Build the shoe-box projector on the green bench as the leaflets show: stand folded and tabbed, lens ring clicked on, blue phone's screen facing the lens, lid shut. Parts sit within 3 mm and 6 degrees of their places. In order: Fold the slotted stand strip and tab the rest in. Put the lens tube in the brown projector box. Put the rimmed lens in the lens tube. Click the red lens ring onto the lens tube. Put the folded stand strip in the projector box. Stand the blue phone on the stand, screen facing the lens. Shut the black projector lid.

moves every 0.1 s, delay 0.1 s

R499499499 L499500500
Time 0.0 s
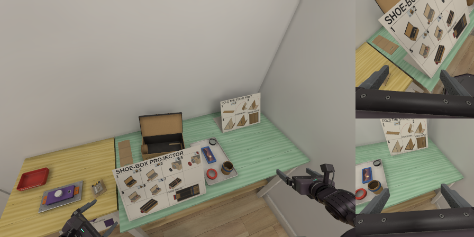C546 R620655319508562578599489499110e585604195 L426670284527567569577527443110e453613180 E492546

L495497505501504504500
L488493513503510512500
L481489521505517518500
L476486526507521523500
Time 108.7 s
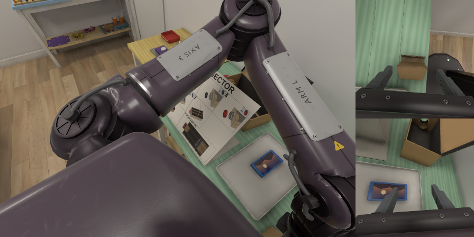C554 R594615299495570571575456549070e607558175 L565620233519593469415500448094e525529319 E554554

L502517499
L504525498
L503528498
L502524499500499500500
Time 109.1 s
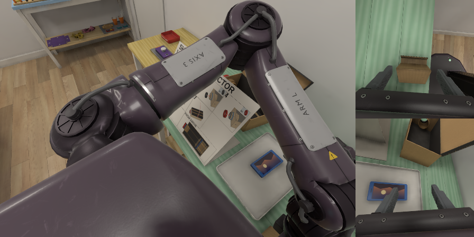C554 R594615299495570571575456549070e606558175 L566629232519593469415500448094e528533317 E554554

L500517500
L498509501
L498503500
L499500500
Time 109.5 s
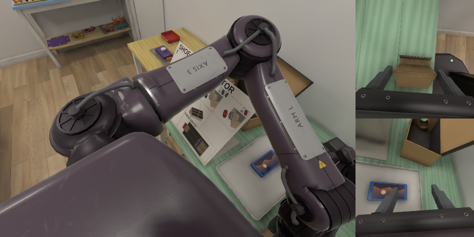C554 R594615299495570571575456549070e606558175 L567636232519593470415500447094e529539316 E554554

hold
L499499500500500500481
hold
hold
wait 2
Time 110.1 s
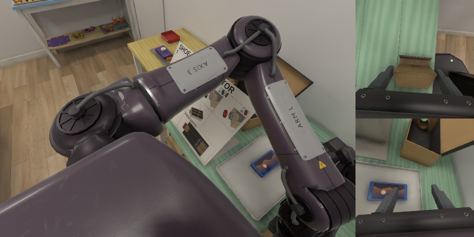C554 R594615299495570571575456549070e606558175 L567636232519593470415500447082e529539316 E554554

hold
hold
L499500500500500500495
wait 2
L496484503
L492468508
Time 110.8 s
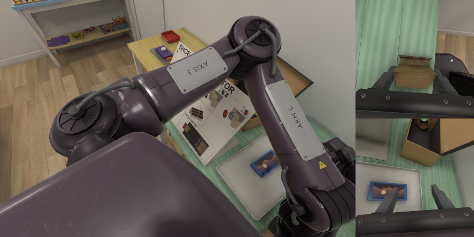C554 R594615299495570571575456549070e606558175 L566635232518594470415500447079e529539316 E554554

L481461522
L471462536e461473535
L472462545
L479463550
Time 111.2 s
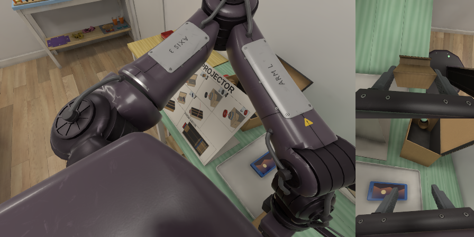C554 R594615299495570571575456549070e606558176 L558618244519593470415500447079e518528327 E554554

L490464552
L499466553
L505469551501495502500
L509474548501488503500
